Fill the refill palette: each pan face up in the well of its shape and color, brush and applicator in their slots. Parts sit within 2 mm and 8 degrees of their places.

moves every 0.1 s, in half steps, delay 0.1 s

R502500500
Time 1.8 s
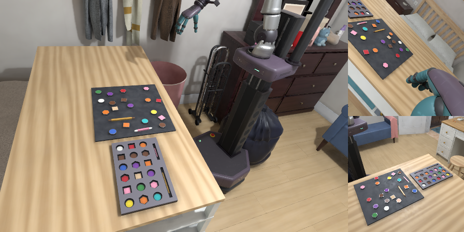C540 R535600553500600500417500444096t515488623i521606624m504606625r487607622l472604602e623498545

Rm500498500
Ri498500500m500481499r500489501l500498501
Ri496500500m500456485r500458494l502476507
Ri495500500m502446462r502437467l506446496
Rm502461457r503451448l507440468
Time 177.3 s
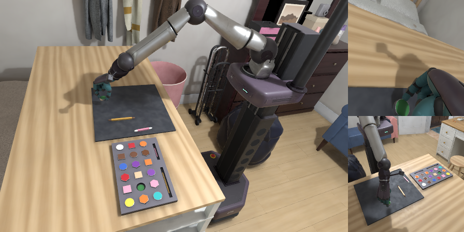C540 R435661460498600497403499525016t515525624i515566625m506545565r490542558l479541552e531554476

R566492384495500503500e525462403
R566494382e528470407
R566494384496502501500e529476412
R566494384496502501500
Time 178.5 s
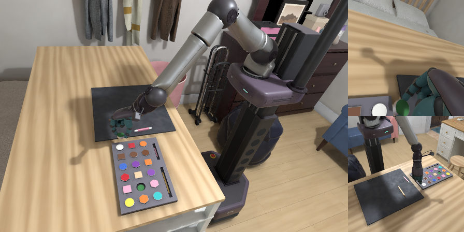C540 R469659397494599489404497528016t515525624i515566625m506545565r490542558l479541552e547543433

R567504386495500503500
R567504386495500503500
R565506387495502503500t502508499
R565508387
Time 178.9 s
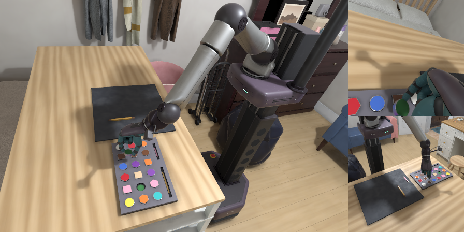C540 R478660379492599486404496528016t515525624i515566625m506545565r490542558l479541552e552546423

R565510387496502503500
R559512398495500503500
R547512419495500503500e526538456
R530510447e522528467
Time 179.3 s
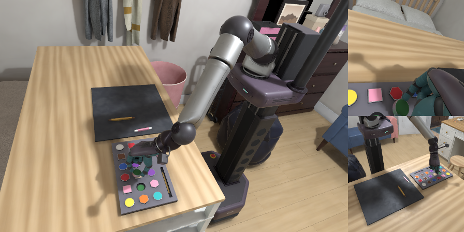C540 R490662356490598484404495529016t516525624i515566625m506545565r490542558l479541552e557552414

R517506474e512518481
R507500493498500500500
hold
hold
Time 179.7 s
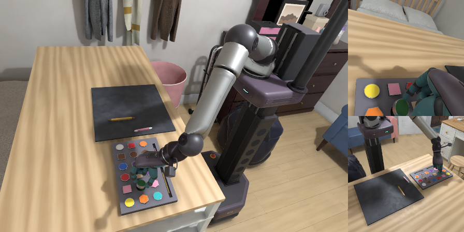C540 R494663349489598482405495529016t516525625i515566625m506545565r490542558l479541552e560555410

hold
hold
R501498504
R499498506
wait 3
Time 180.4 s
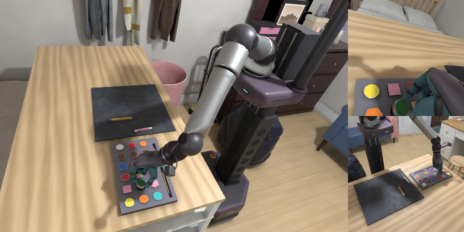C540 R494663349489598482404495529016t516525625i515566625m506545565r490542558l479541552e560555411

hold
R503506504
R502516502
R500520502
R500518502
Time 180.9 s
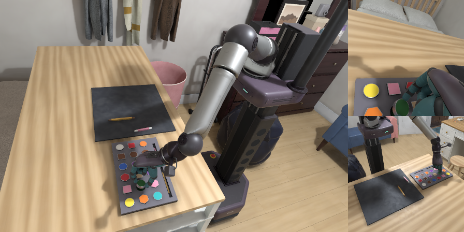C540 R494664350489598482404495529016t516525625i515566625m506545565r490542558l479541552e559556410

R501512506
R504506507
R506502507
R506498507t500507498
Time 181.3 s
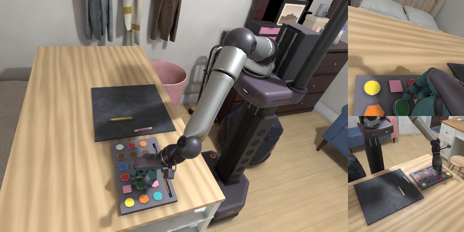C540 R494667350489598482404495529016t516525625i515566625m506545565r490542558l479541552e559558410

hold
hold
hold
Rt500506499i500495499
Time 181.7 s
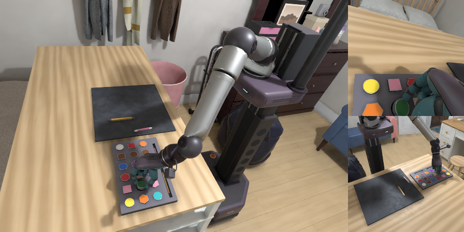C540 R494667350489598482404495529016t516525624i515566625m506545565r490542558l479541552e559557410

R500498502502500500500t500502500i500498500
Rt500499500i500501500
R500496502t500497500i500503500
R501484504502500500500t500495500i500505500
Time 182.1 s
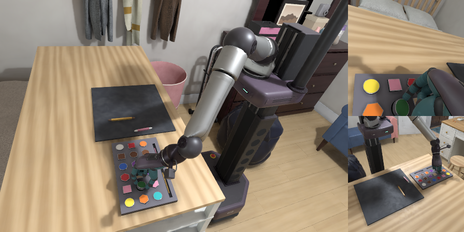C540 R494667350490598482404495529017t516524624i515567626m506545565r490542558l479541552e559557410

R501472504504500499500t500494500i500507500m500498503r500500503l500499502
R500460500515502493500t500497500m500499507r500500504
R500454498523502485500m500499507r500499503l500499505
R500464498522500485500m500500505r500500502
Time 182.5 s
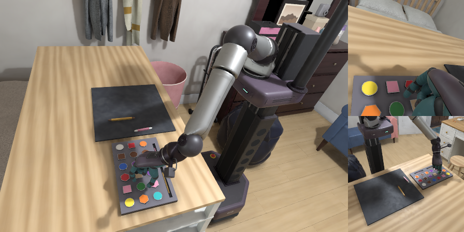C540 R494664351491599486404495529026t516518624i515574626m506543568r490542560l478540554e559556411

Rm500500503r500500502l501499504
Rr500500502l501500502
Rr500500502
Rr500500502l500500501
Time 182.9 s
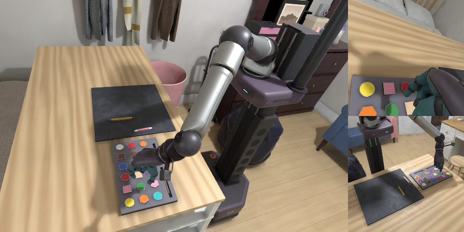C540 R494660350497600495404498529026t516519624i515575626m506543574r490541563l479539559e557557412

hold
Rt500499500i500501500
Rt499493501i499509501
Rt499482502i499520501
Rt500475499i500525498r500499501
Rt500478497i501519496
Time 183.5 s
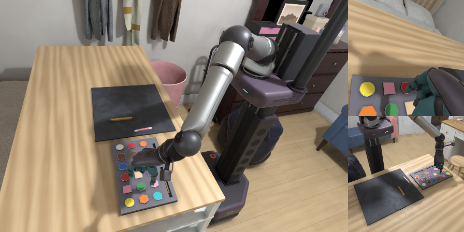C540 R494660350497600495404498529048t515505626i514592627m506543574r490541565l478539560e557557412

hold
hold
hold
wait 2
R500488529498512502500t501506501i500498500
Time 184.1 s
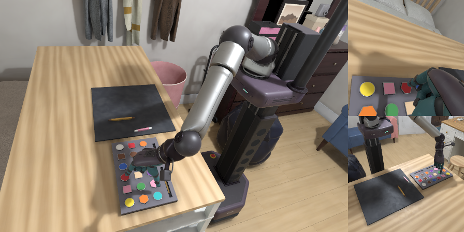C540 R494660350497600495404498529069t515488623i515601625m506543574r490540566l478539560e557557412

R498480560496526503500t501516501i500489500
R494476591495534503500t500516498e501450524
R494480609495536503500t500513493i500493497
R492486620495536505500t500512485i500491486
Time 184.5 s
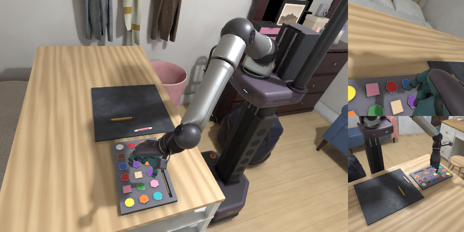C540 R494657360495600493409498542047t515505623i515590625m506543574r490540566l478539560e557552414

R493492624495538505500t501510486i501489483
R493498626495538505500t501511490i501490486
R493502626495536503500t501510496i501490495e494468530
R493508624495536503500i501490499
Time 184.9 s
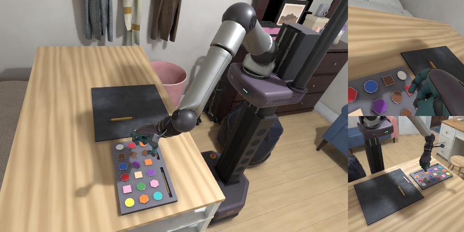C540 R492656381490599492421497561026t517519607i516576608m506543574r490540566l478539560e557543420

R493512624495536503500t500503500i501495500
R492518622495538503500i501496500
R494526622496538503500
R493536618497538505500t500502500i500498500e481508516
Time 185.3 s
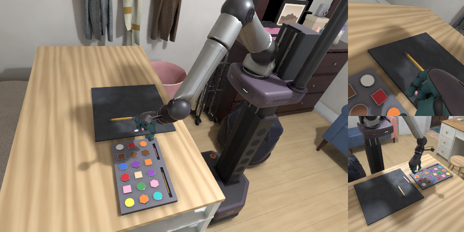C540 R490658399486599491434498575017t517524607i517568608m506543574r490540566l478539560e555539426

R494544609495536505500t501501499e480518510
R495546587495536505500t500502499i500497499m500500499r500500499l501500499
R498542560495534503500t501502500i500500499m500501500r500500501l501500500
R501528533496524503500t500502499i500498499r500500499l500500499
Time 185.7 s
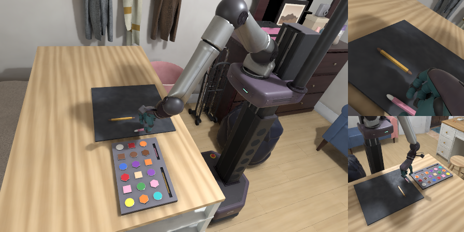C540 R489666419481598491455499589014t517526606i517565607m506543574r490540566l479539559e552541428

Rt500501500i500501500m500500501r500500501l500500501
hold
hold
hold
R500514502t500505500i500496500l500500499
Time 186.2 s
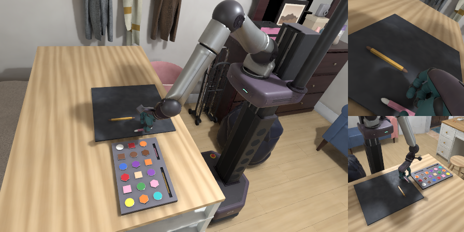C540 R489669422480598492462500592013t517527606i518566607m506544574r490540567l479539560e550544428

R500528502500502500500
R500530502i500496500
R500520502t500502500i500496500
Ri500496500
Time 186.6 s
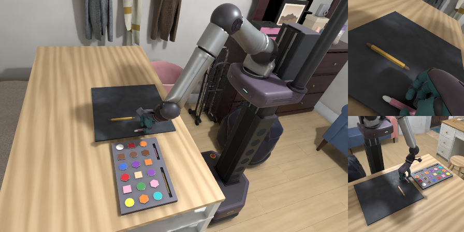C540 R489673422480598492463500593006t517532606i518563607m506543574r490540567l478539559e549547427

Rt500502500i500495500
Rt500503500i500495500
Rt500503500i500495500
Rt500503500i500495500
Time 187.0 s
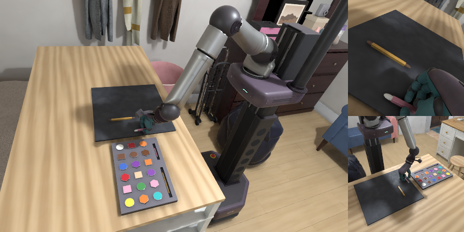C540 R489674422480598492463500593001t517534606i518557608m506543574r490540567l478539559e548548427

Rt500500499i500499499m500500499r500500499
Rt501501498i501498498m500500497r500500497l501501498
hold
Rt501504499i501497499m500500497r500500497l501500497
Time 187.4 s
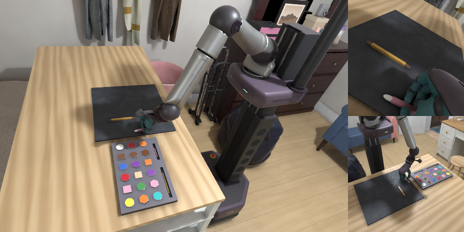C540 R489674422480598492463500593000t517534606i519556608m506543573r490540565l479539559e548548427

Rt500503499i500497499m500500497r500500497l500500498
R503490504t500504499i500496499m500500497r500500497l500500498
R501474504i500496498m500500497r500500497l500500498
R502464500500492502500m500500497l500501498
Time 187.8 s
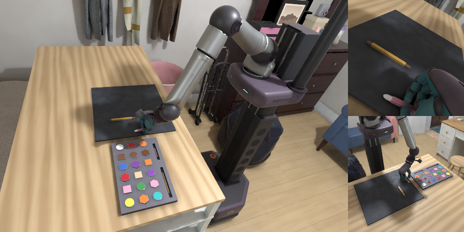C540 R489673422480598492463500593000t518535606i519555608m507544569r490540562l479540556e548548427

R505466495505478503500m500500497r500501498l500501498
R511470485507466507500m500501498r500501498
R514474479510458508500m500501498l500501499e541476469
R517476472508456509500e544480465
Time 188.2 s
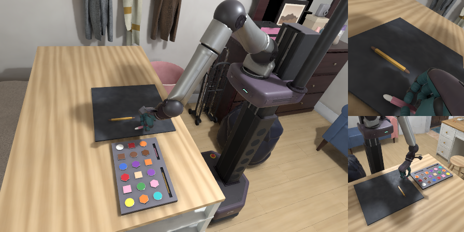C540 R489668421479597492454497588000t517535606i519555608m507544565r490541559l478541553e552543427

R518482470510456508500r500501499e545484462
R518484468510456508500
R519488465510456508500
R519488465508456511500
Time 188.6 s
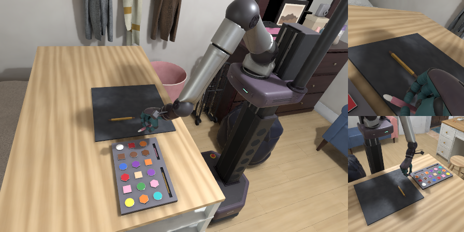C540 R491665416476597492435490575000t517535606i519555608m507545564r490541558l478541553e559539421

R519490465508456511500
R521492465508454509500
R521496465510454508500
R519498465510456508500
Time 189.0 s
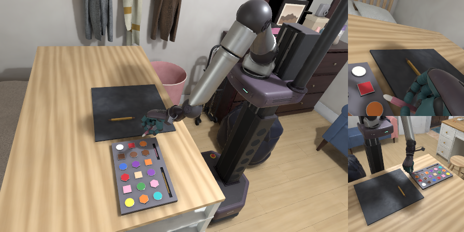C540 R495663409473596490416482551000t517535606i519555608m507545564r490542558l478541553e566539415

R519500465510456508500
R519500465508456509500
R519500465508456509500
R519502465508456509500
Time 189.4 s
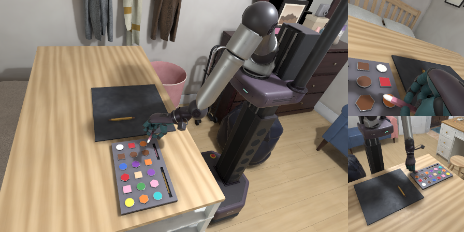C540 R498663402471595489407475526000t517535606i519555608m507545564r490542558l478541553e569539412

R519506465508454509500
R519510465508454509500
R520512467508454509500
R519514472508456509500
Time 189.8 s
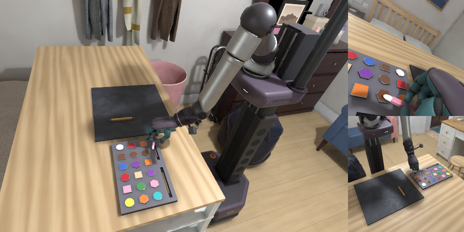C540 R501664396470594486405470499000t517535606i519555608m507545564r490542558l478541553e568540413

R514512479508456509500
R510510488507464507500
hold
R502502500500490502500
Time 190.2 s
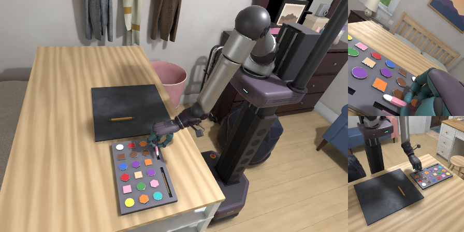C540 R503666391469594484410466474000t517535606i519555608m507545564r490542558l478541553e565543413

R500498502
hold
hold
R503508504500498500500
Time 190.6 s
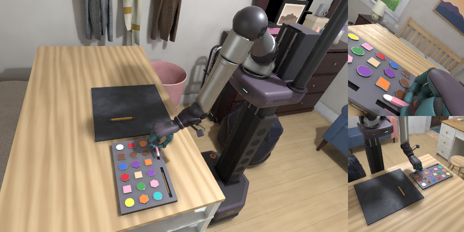C540 R503667391469594483411465469000t517535606i519555608m507545564r490542558l478541553e563543414

R503516504500496500500
R502520502
R502514502
R504510501
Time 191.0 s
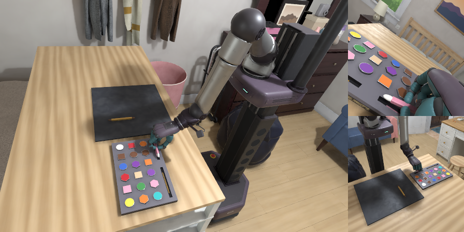C540 R503669391469594482412465468000t517535606i519555608m507545564r490542558l478541553e562545414

R507506503500500498500
R504506499502502487500
R502506500505504474500
R498504498503506467500
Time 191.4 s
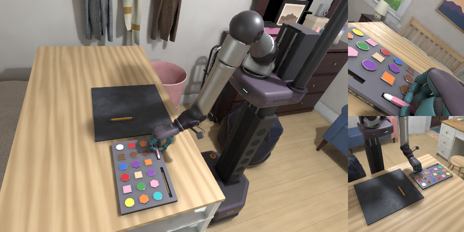C540 R504671391471594483411467468000t517535606i519555608m507545564r490542558l478541553e562546414

R498504500503508465500
R498502500501506475500
R500500502
hold
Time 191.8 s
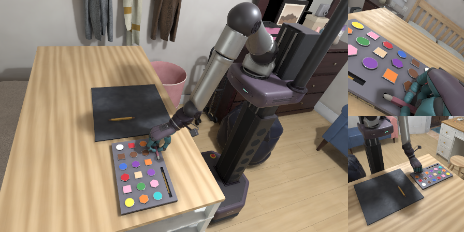C540 R504672390489598485405485471000t517535606i519555608m507545564r490542558l478541553e559542418

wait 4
R500500502t501503499i501495497
R500502502
hold
hold
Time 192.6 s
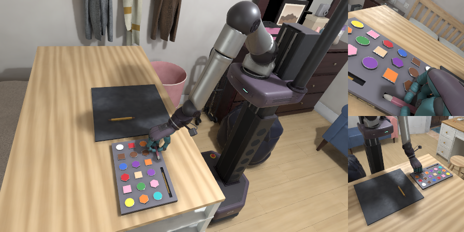C540 R504672390490598485405487471000t517535606i519555608m507545564r490542558l478541553e559542419

Rt501502499i501497498
R502500502502502500500t500501500i500499499
R502500502502502502500t500499500i500501500
R502496502t500496501i499503500
R502488502t500494501i499505500
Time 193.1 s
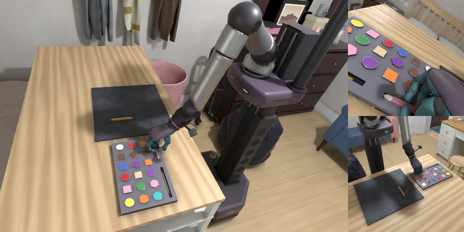C540 R504672390490599486405487472001t517534606i519556608m507545564r490542558l478541553e560542418

R499478504500502500500t500491500i499511500m500499504r500500503l500500502
R490472512498516500500t500494501i499509500m500500506r500500504l501498505
R480474524498530498500t500499500i499505500m500500506r500499503
R469478537496542499500m500500506r500500502l500500503
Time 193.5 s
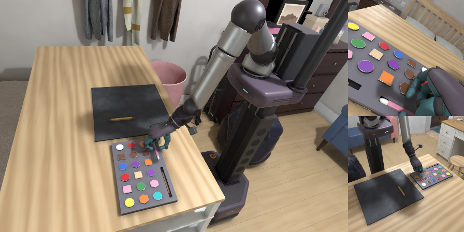C540 R504670391490599487404486474014t517526606i517566608m507544568r490542560l478541555e562540418

R460480545494546499500r500500502l500500502
R456482552494546499500
R454486554495546497500r500500502e531518463
R452490557495546497500r500500502l500499501e537528454
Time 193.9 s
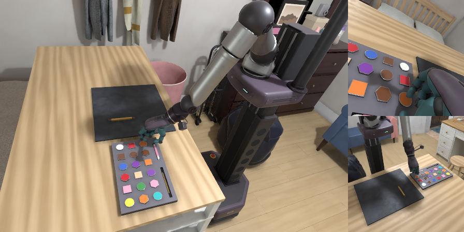C540 R497666399487598486401487503013t517527606i517567608m507544574r490541563l479540559e567539414

R452492555495546497500e545544442
R454496556496548499500r500499501
R454496556496548499500r500499501
R454496552494546499500
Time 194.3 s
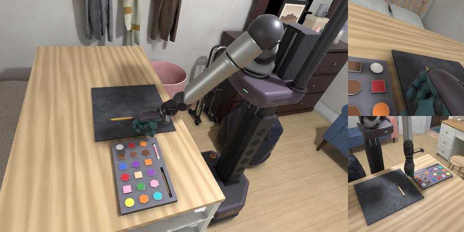C540 R489665407486598488405490528013t517528606i517567608m507544574r490541565l478539559e573545405

R450492547494544501500
R451492549494544501500
R452496553496546501500
R452500557496548499500
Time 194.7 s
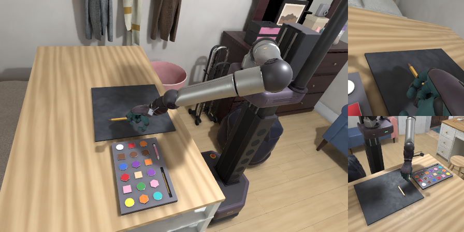C540 R479665417483598488417492556013t517528606i517567608m507544574r490540566l478539559e587571391

R452504557496548499500
R452504557494548499500
R454506556494546499500
R454510554494546499500
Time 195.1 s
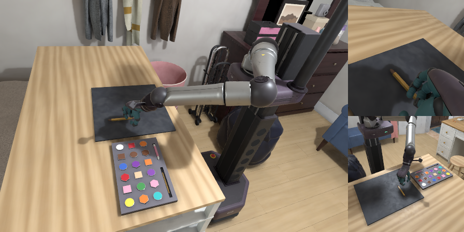C540 R471666426481598490436495577013t517528606i517567608m507544574r490540566l478539559e583587392

R456514552495546497500e440554535
R464514544495546497500
R474514534495544497500
R486508519496532499500
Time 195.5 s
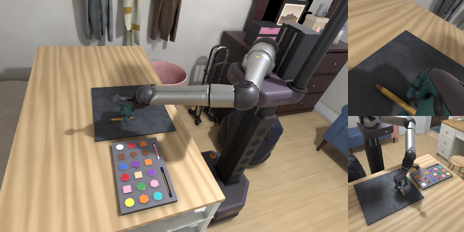C540 R463668434480598493460498592013t517528606i517567608m507544574r490540566l478539559e573595397

hold
hold
hold
hold
R501516504t500505500i500495500
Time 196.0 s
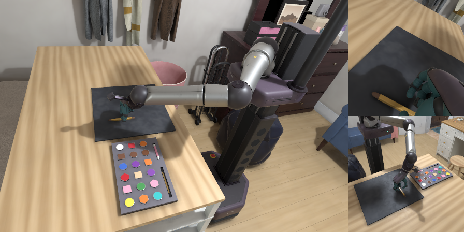C540 R462669436480598494470500595013t517528606i517567608m507544574r490540566l478539559e569598400

R499530504500502500500
R501532504i501495500
R500520502i501495500
Rt500501500i500495500
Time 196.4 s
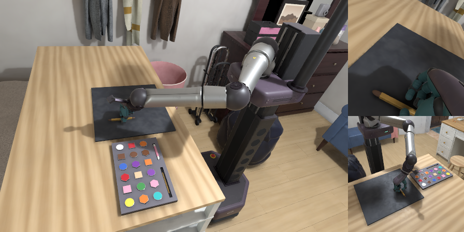C540 R462672436480598494471500596007t517532606i518563608m507544574r490540566l478539559e568600401

Rt500502500i500495500
Rt500503500i500495500
Rt501503500i501495500
Rt500499499i500499499
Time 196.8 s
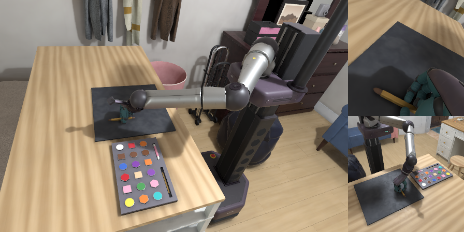C540 R462674436480598494471500596001t517534607i518556608m507544574r490540566l478539559e568600401

Rt501501499i501497498m500500499r500500499l501500499
Rt500502498m500500497r500500497l501500497
Rt500503499
Rt500503499i500497499m500500497r500500497l500500497
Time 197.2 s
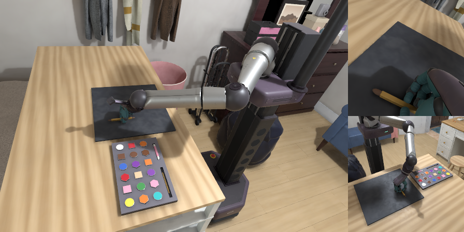C540 R462674436480598494471500596000t518534606i519555608m507544572r490540564l479539558e568600401

Rt500503499m500500497r500500497l500501498
R501490504t500504499i500496498m500500497l500501498
R501474504i501495498m500500497r499501498l500501498
R507462493500492502500m500500497r499501498l500501498
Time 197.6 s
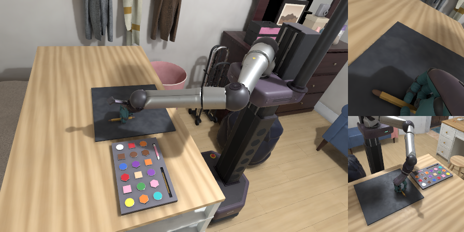C540 R462674436480598494471500596000t517535606i519555608m507544568r491540561l479540555e568600401

R520460476503478505500t501504498
R534466454507466507500m500501498r500501498l500501499e566488462
R546472437510460508500e583488456
R553476428510458508500e590490459
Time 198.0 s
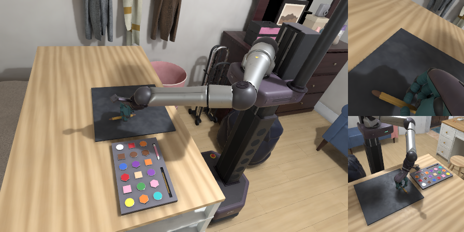C540 R464668432478597493461497592000t517535606i519554609m507544565r490541558l478541553e574596397

R556480423509458506500e593488465
R555484421509458506500
R555486419509458506500
R557490419508458509500
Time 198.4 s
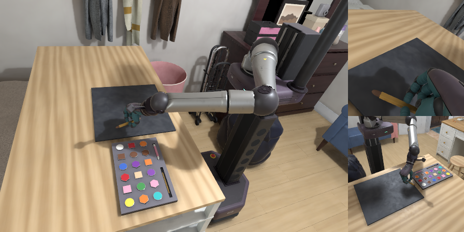C540 R473664419476597493440490579000t517535606i519554609m507545565r490542558l478541553e589594390

R557492421508456509500
R557492421508456509500e579480488
R557494421509456506500
R557496419509458506500
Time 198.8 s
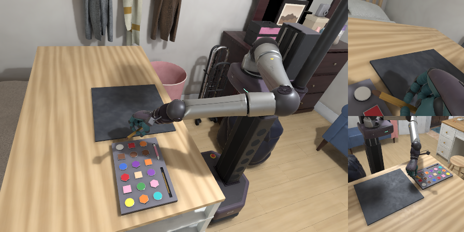C540 R483663404473596492422483560000t517535606i519554609m507545565r490542558l478541553e603590387

R555498421510458508500
R557498419508458509500
R557498421508458509500
R557500419507456507500
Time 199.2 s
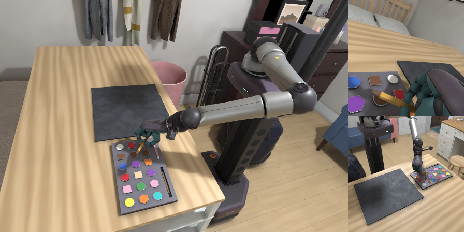C540 R492662390471595490410476537000t517535606i519554609m507545565r490542558l478541553e614585386

R555502421507456507500
R555504419507456507500
R555506419509458506500
R557508419510458508500
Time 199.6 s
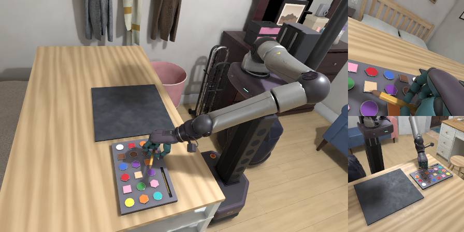C540 R502663376470595488405471512000t517535606i519554609m507545565r490542558l478541553e617573387

R557510419508456509500
R551512430507456507500
R540512445507456507500
R525510464505464505500
